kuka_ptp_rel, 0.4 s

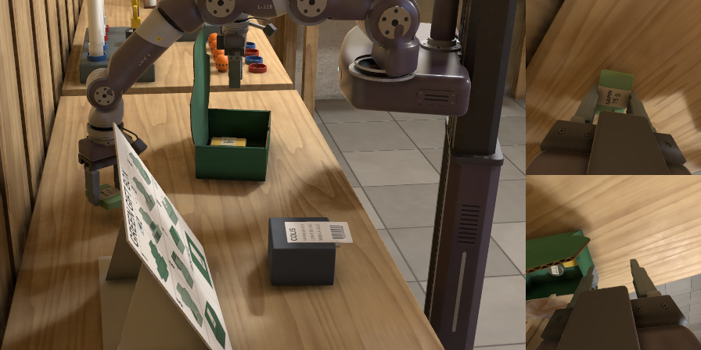R joints 2 39 12 111 -1 19 -8, 423 -205 934, -1 0 -100, 11 -99 0, 60. L joints 16 76 2 58 4 42 -59, 583 330 853, 5 -4 -100, -63 -78 0, 51. Torso joints 785. Base. Camera 69 1725 1568, 13 -90 -42, -99 -15 2

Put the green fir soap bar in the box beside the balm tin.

R: PTP_REL {A1 -0.02, A2 0.04, A3 -0.03, A4 -0.07, A5 -0.02, A6 0.08, A7 0.03}
L: PTP_REL {A1 -2.63, A2 -19.44, A3 6.24, A4 20.89, A5 0.26, A6 -8.37, A7 7.40}
L: GRIP(46.4)
